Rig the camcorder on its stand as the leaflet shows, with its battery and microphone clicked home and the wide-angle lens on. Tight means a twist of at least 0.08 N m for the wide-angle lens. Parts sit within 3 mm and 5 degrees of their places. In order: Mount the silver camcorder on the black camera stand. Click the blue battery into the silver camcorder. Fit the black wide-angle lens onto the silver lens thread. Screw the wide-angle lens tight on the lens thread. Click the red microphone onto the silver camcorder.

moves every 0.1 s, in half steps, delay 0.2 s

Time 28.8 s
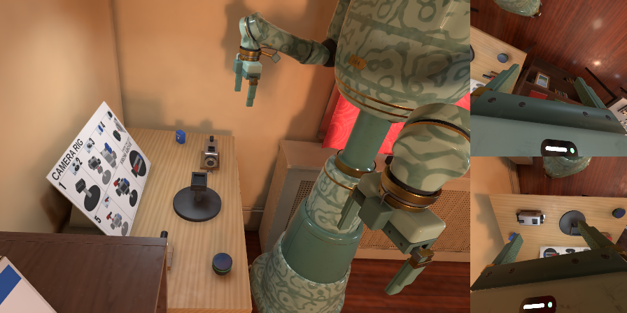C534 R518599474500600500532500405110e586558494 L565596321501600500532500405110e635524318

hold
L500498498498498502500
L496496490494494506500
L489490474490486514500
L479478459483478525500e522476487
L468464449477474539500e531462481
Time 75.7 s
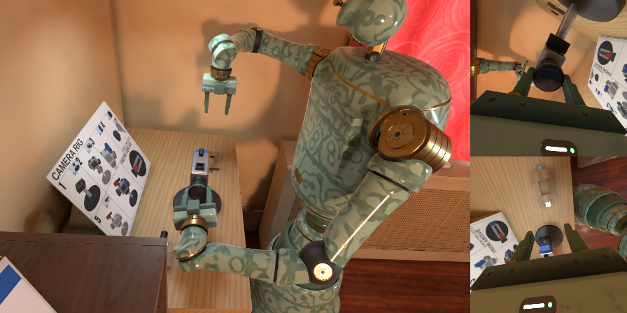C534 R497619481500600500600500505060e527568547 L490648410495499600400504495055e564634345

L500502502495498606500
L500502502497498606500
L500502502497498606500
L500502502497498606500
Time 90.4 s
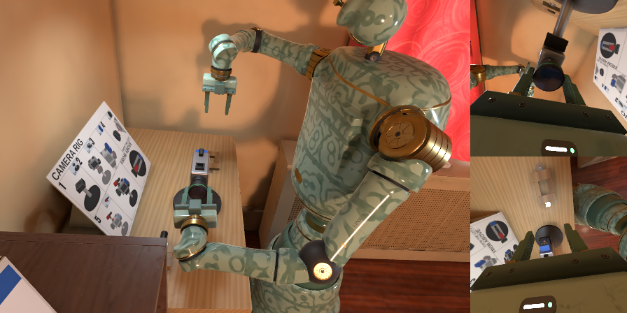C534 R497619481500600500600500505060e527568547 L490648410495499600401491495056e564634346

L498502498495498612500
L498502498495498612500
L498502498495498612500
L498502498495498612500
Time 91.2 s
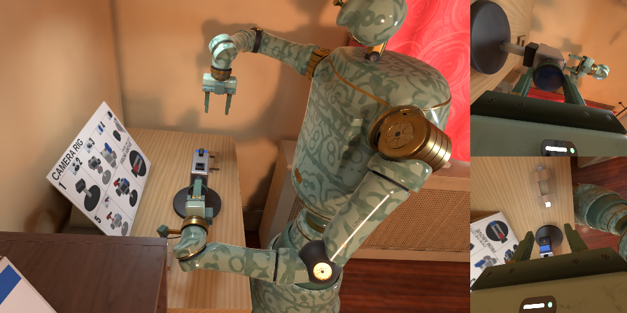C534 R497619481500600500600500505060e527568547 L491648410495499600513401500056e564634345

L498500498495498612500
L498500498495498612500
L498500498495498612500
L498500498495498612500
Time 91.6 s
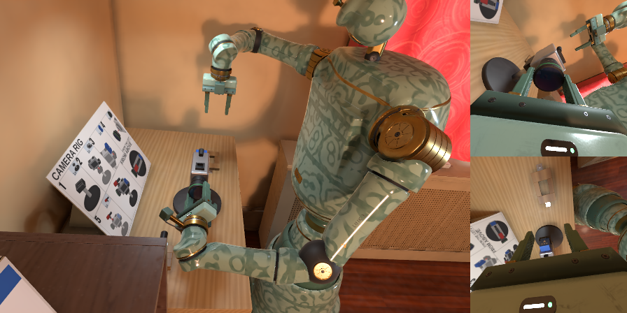C534 R497619481500600500600500505060e527568547 L490648410495499600580440504056e564634346

L498500498495498612500
L500500498495498612500e502502504
L500500498495498612500
L500500498495498604509
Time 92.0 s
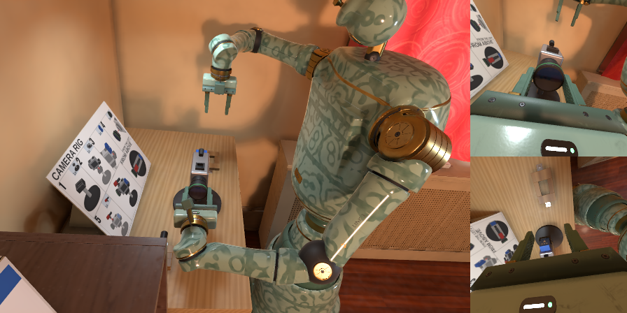C534 R497619481500600500600500505060e527568547 L490648410495499600598517505056e564634346

L500500498496498568500
hold
L500498500500500504500
L500498502500500492500
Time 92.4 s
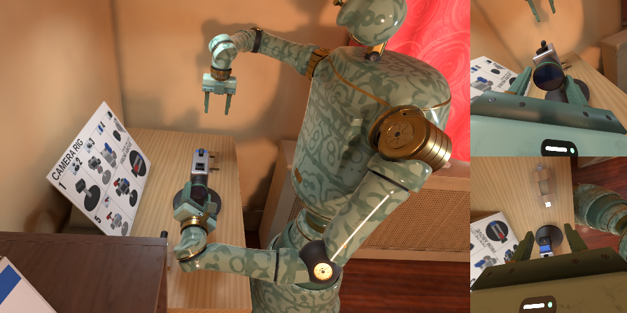C534 R497619481500600500600500505060e527568547 L490648410494499600578562505065e564634346

L500500502503502456500
L502500500505502416500
L502498500505500394500e502504502
L500498500505500388500
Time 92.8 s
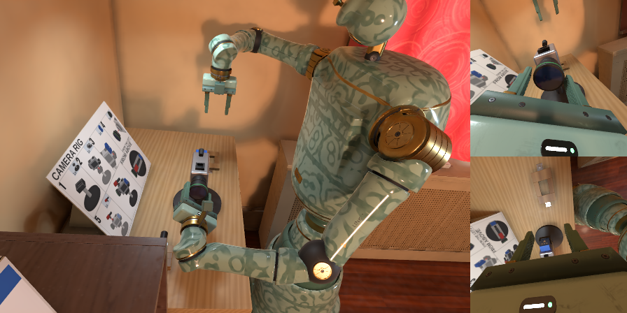C534 R497619481500600500600500505060e527568547 L490648410495499600593536505065e563634346

L500498500505500388500
L500500498505500390500
L502500500505500390500
L502500500505500388500e502502504
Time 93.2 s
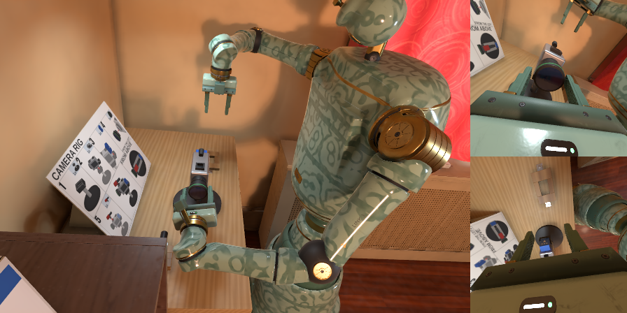C534 R497619481500600500600500505060e527568547 L490648410494499600591458505065e564634346

L500498500505500390500
L500498500505500390500
L502500500505502390500
L502500500507502390500
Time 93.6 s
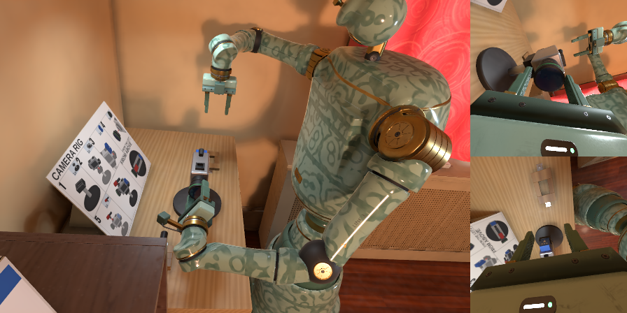C534 R497619481500600500600500505060e527568547 L490648410494500600533406502065e564634346

L500498500505500388500e502504504
L500498500505500388500
L502498500505500390500
L502500500505500390500
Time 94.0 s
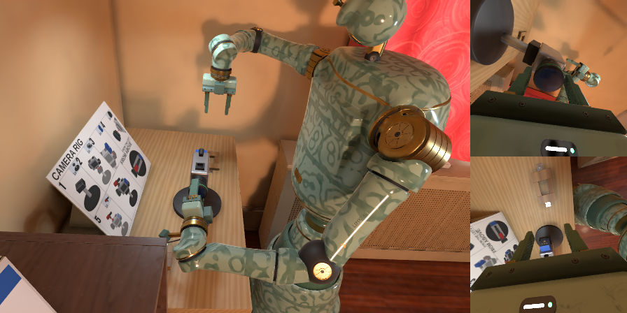C534 R497619481500600500600500505060e527568547 L490648410494499600455411497065e564634346

L500500500505502390500
L500500500505502396500
L500498500504500434500
L502498500501500474500
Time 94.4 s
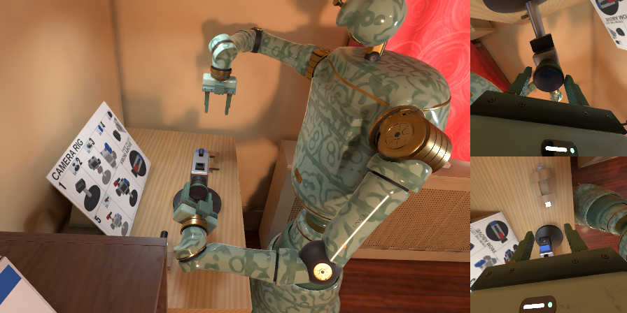C534 R497619481500600500600500505060e527568547 L490648410495499600406468495065e563634346

hold
hold
L500500500500500502497
hold
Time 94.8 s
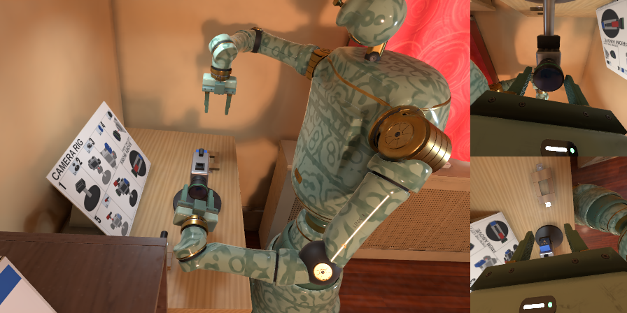C534 R497619481500600500600500505060e527568547 L490648410494499600402479494065e564634345

L500498500500500500497
hold
L500500500500500500497
L502500500
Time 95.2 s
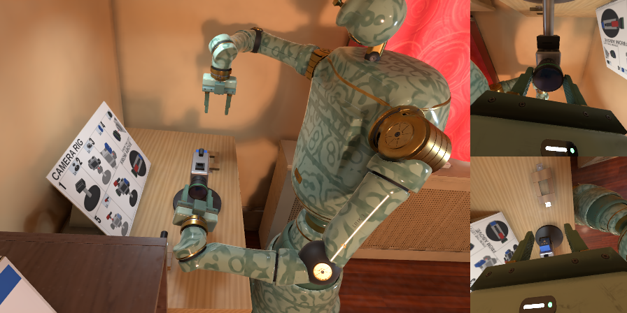C534 R497619481500600500600500505060e527568547 L490648410494499600402479494059e564634345

L500500500500500500497
hold
L500498500500500508500
L500498500499500544500
L500498500495498584500e502504506
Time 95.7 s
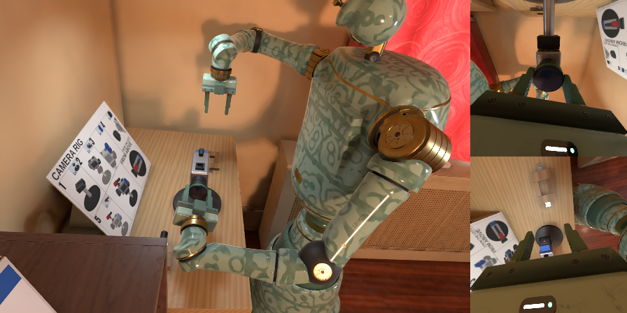C534 R497619481500600500600500505060e527568547 L490648410495499600403478495055e564634345

L500498500495498606500
L500498500495498612500
L500500500495500612500
L502500500495500612500
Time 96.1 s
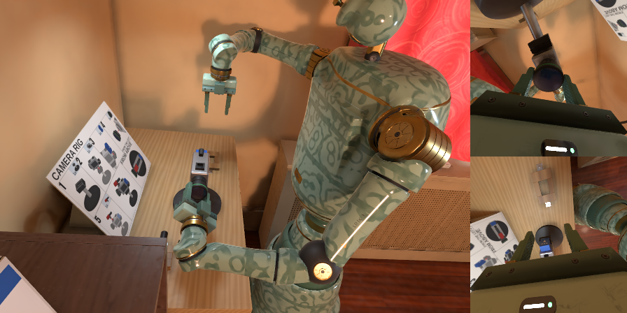C534 R497619481500600500600500505060e527568547 L490648410494500600431427496055e564634346

L502500500495498610500
L502500500495498610500e504506506
L502500500495500610500
L502502500495500610500
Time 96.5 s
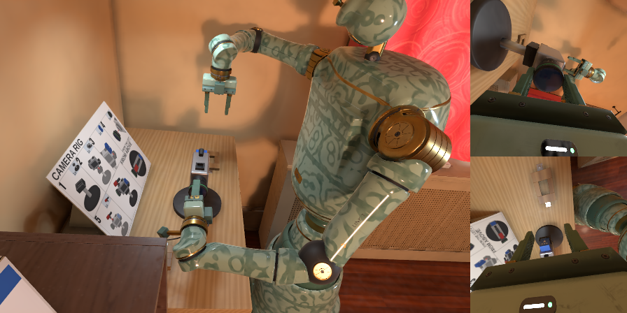C534 R497619481500600500600500505060e527568547 L490648410494500600504400500055e564634346

L502502500495500612500
L502502500495498612500
L500502500495500610500
L500502500495500610500
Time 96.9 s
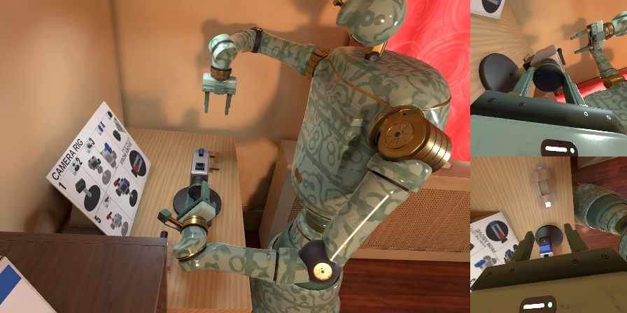C534 R497619481500600500600500505060e527568547 L490648410494499600575434504055e564634346

L500502500495498610500e502502504
L500502500495498612500
L500500500493500612496
L498500498493498606516
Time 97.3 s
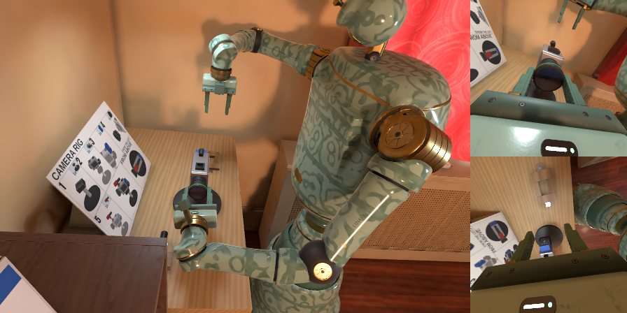C534 R497619481500600500600500505060e527568547 L490648410494499600600506506056e564634346

L498498500496498568500
L500498500499500528500
L502498500
hold
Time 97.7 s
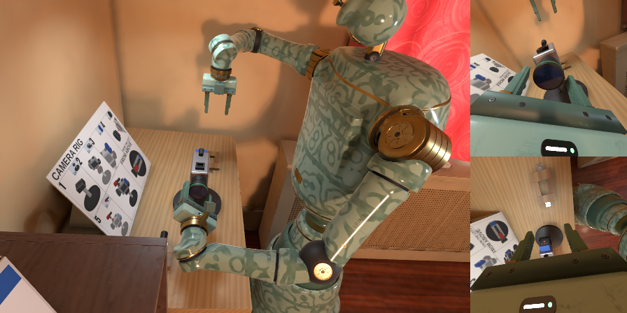C534 R497619481500600500600500505060e527568547 L490648410494499600579561505072e564634346

hold
hold
L503500480
L503498462
L505492456492500496500e509494474
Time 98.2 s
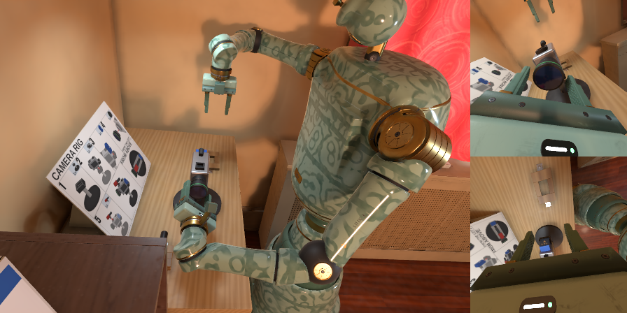C534 R497619481500600500600500505060e527568547 L490648410494499600578562505072e564634345

L507486464484500490500
L509480476477498483500
L508476486473498481497
L508474492471498481500
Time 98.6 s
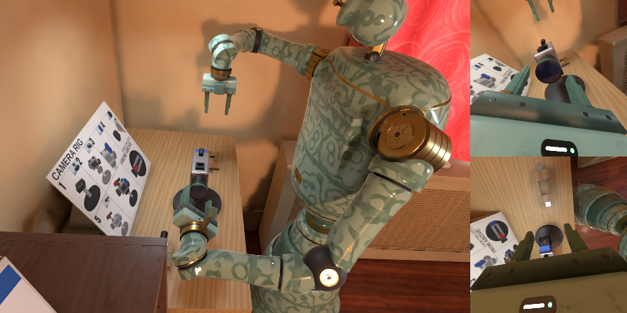C534 R497619481500600500600500505060e527568547 L491646402494507600581558501072e566632339

L508474492471496481500
L510474490469494481500
L510472490469494481500
L510472490471494481500
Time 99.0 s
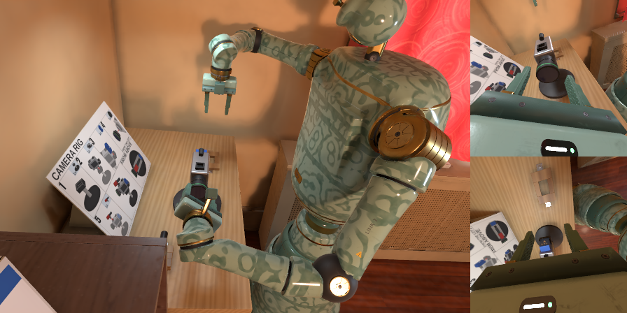C534 R497619481500600500600500505060e527568547 L493641400494529596589545492069e567628331

L508472490471492483500
L508472488471492483500
L510472488471490483497
L510472488471490483500e477468483
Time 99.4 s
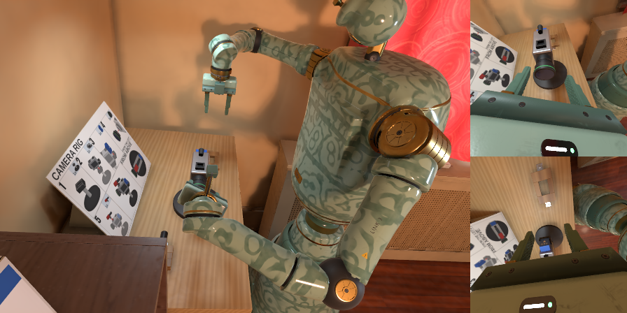C534 R497619481500600500600500505060e527568547 L495636398494550587594531488069e564621325

L510472488469490483500e472466487
L508472488468488485500
L508472488468488485500
L508470486470486487500
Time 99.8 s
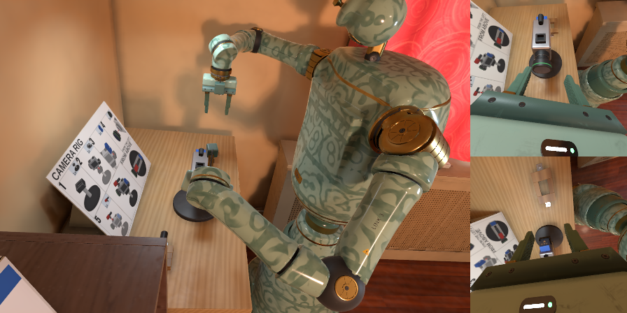C534 R497619481500600500600500505060e527568547 L497630395496568573598517490066e559614322

L508470486470486487500
L508474490474488489500
L506480492480492491500
L504488496488496496500
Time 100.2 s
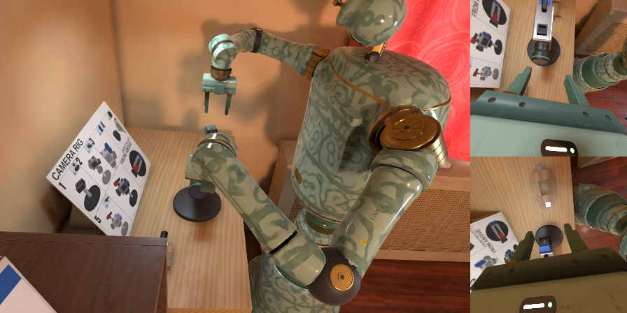C534 R497619481500600500600500505060e527568547 L498624393496582557600506498066e552605320

L502496498
hold
L502500500
hold
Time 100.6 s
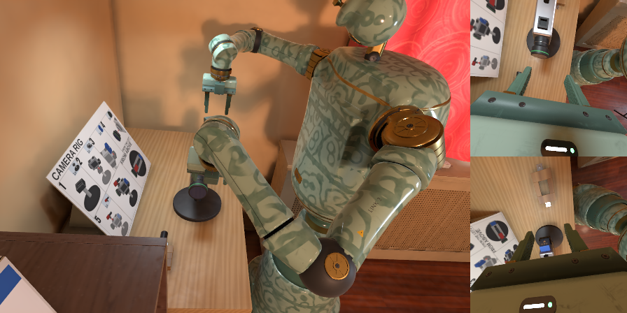C534 R497619481500600500600500505060e527568547 L499622392497586550600503501066e551602320

hold
hold
L502498500
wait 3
L500502500
L492512504498500498500
L480532511496500494500
L465556517490500492500e471492525
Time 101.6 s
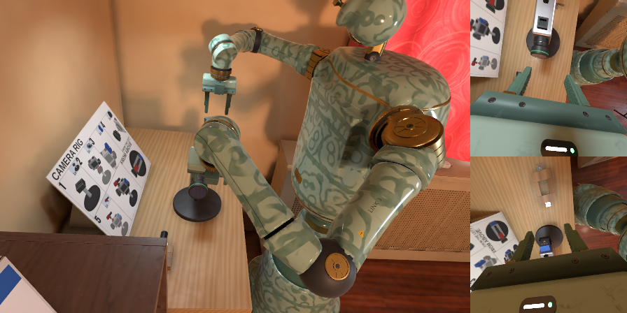C534 R497619481500600500600500505060e527568547 L498623392498587550600502500066e550603321

L454580515484498490500e461482531
L446598506476498489500e455478539
L442610492470496493500e453476545
L439610472464496499500e455470545
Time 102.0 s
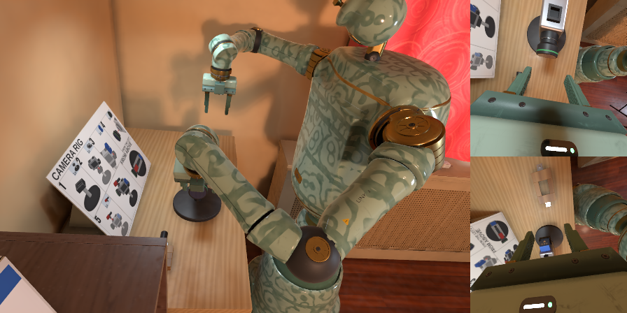C534 R497619481500600501600500505060e527568547 L489639395505591541600494501066e543600327

L438598450460496503500e459468545
L440578434460496505500e465468541
L446556430464496509500e471470533
L456534437470498509500e479476525
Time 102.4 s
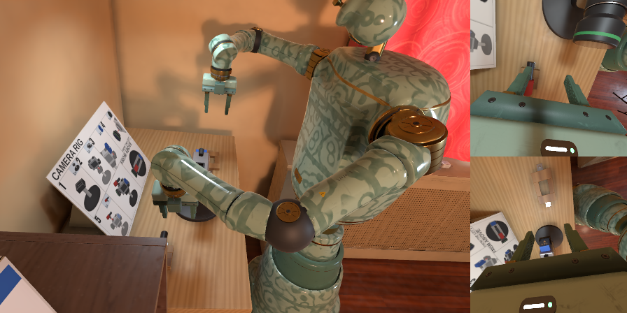C534 R497619481500600501600500505060e527568547 L477659386505599515600494505066e534594337

L469516457480500507500e488484516
L485504480
hold
hold
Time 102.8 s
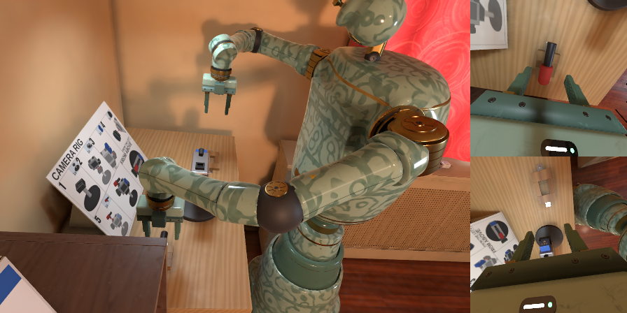C534 R497619481500600500600500505060e527568547 L470664377501600501600499506066e531591341

hold
L502524492498498502500
L502548488
L502556490
L500548496
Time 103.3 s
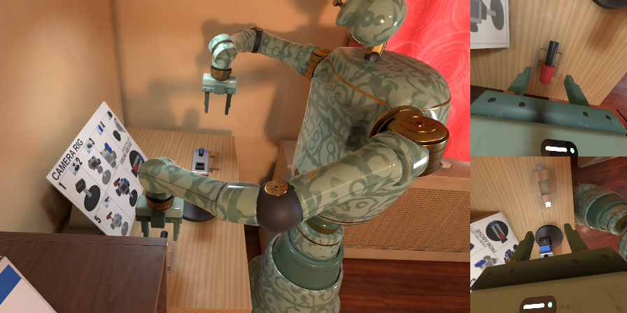C534 R497619481500600500600500505060e527568547 L470668376500600500600500507066e531593341

L500538500
L502528502
hold
L502504500
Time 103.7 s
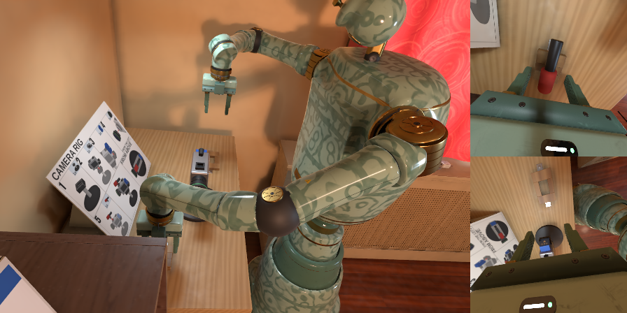C534 R497619481500600500600500505060e527568547 L470677375500600500600500507066e531598344

hold
hold
L500498500500500500460
L500498500500500500460
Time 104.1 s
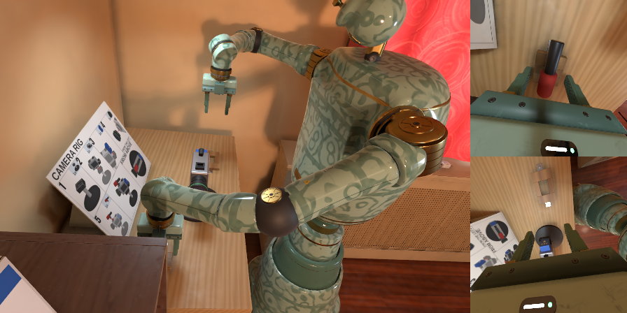C534 R497619481500600500600500505060e527568547 L470678375500600500600501507066e532598345

L500498500500500500460
L502500500500500500469
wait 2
L500488500
L500470500
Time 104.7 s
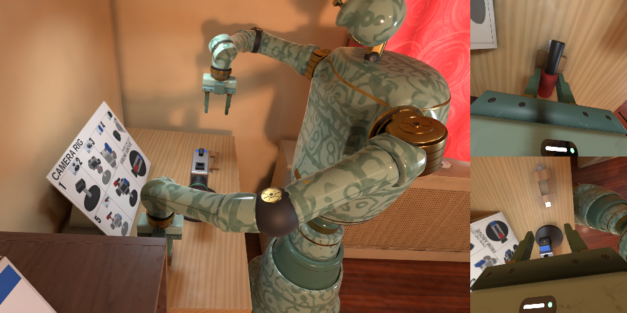C534 R497619481500600500600500505060e527568547 L470678375499600500600501507031e532598345

L502450502
L502436506
L503428526
L504426552
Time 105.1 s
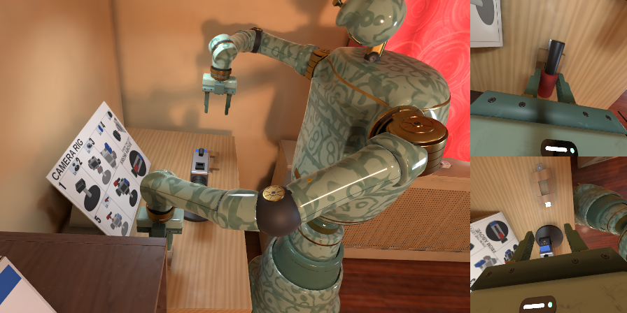C534 R497619481500600500600500505060e527568547 L470669375499600500600501507031e531593341

L508428572
L509430582
L509430584
L507432584500502498500
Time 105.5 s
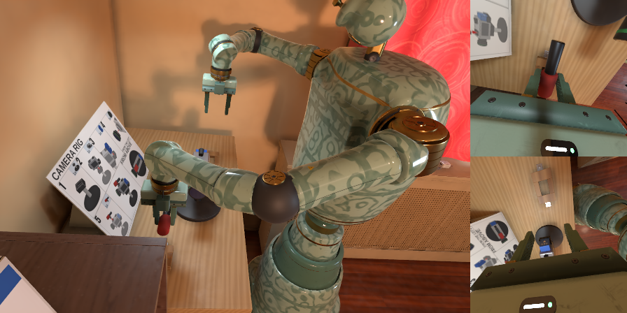C534 R497619481500600500600500505060e527568547 L471655389499600500600501507031e528585344

L507432584
L509432584e482470553
L509430584
L507430584
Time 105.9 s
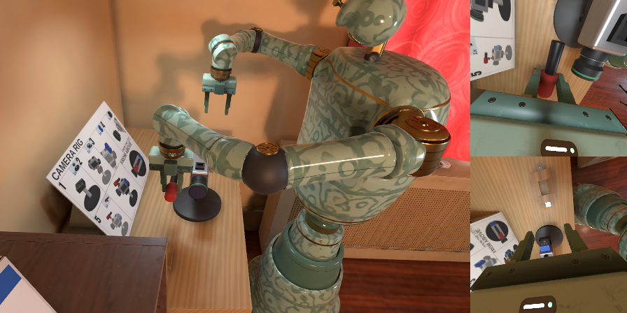C534 R497619481500600500600500505060e527568547 L473640406500600499600500506031e523578355

L508438578
L508448566
L505464544
L501482518
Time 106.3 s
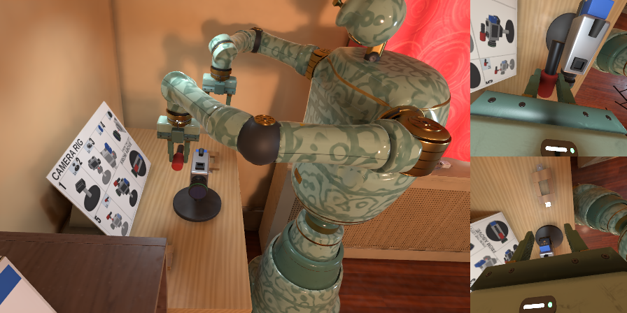C534 R497619481500600500600500505060e527568547 L474628422500600499600500506031e521571367

hold
hold
L502500500
L518502503498500504500
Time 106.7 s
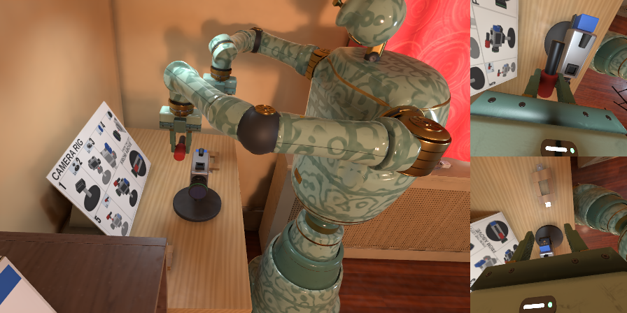C534 R497619481500600500600500505060e527568547 L474626425500600500600500506031e521569369

L544508503492500510500
L566512502486500512500
L574514504484498512500
L558514504488498510500e500506494
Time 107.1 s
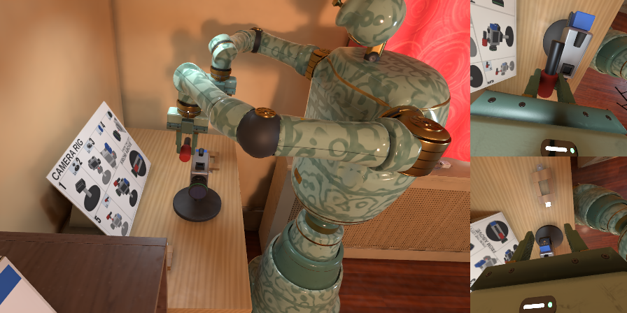C534 R497619481500600500600500505060e527568547 L482627425494600494600506506031e521569365

L530514503
L510514500498500500500
L502510500
L502506502
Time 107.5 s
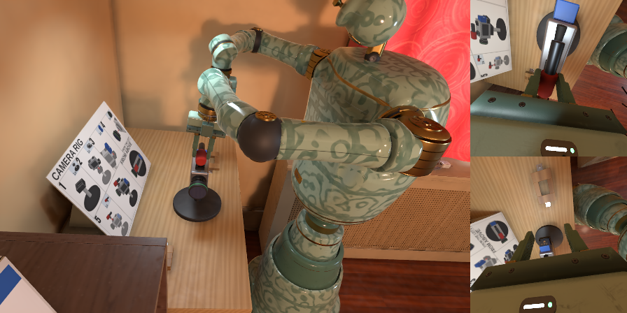C534 R497619481500600500600500505060e527568547 L490630426490599489599510506031e521571365

L504502504
L506502506
L506502506
L504502504504500496500
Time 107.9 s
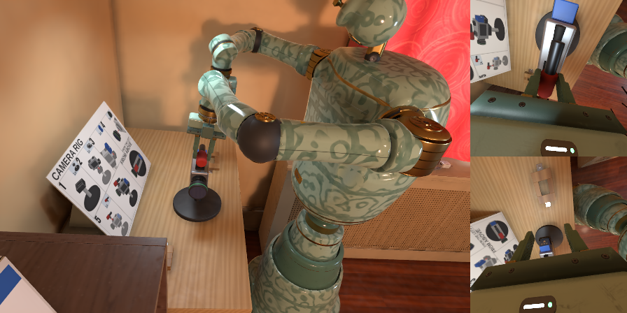C534 R497619481500600500600500505060e527568547 L490631427490599488599510506031e521571365

L500502500510500490500
L498504498516500486500
L496504496516500486500
L498502498512500490500
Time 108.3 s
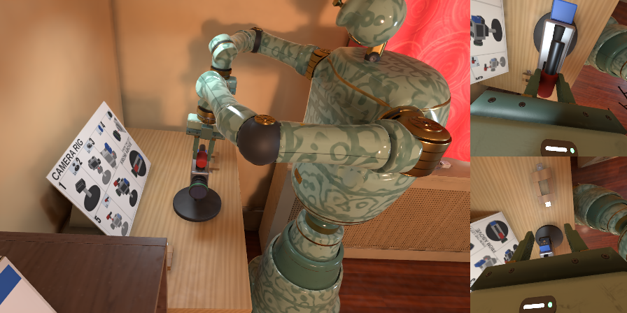C534 R497619481500600500600500505060e527568547 L490632426496600494600505507031e521573363

L498500498506500496500
L500498500
hold
hold
